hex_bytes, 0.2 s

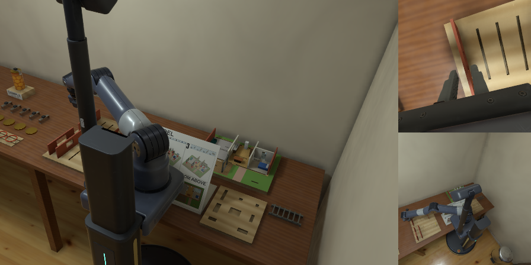R -524 969 1492, 11 96 25, 91 0 -41, 26. Base. Camera 1062, 5 57 82, 100 -8 0

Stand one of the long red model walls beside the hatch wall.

7FA7FB826800800800C2E800800800
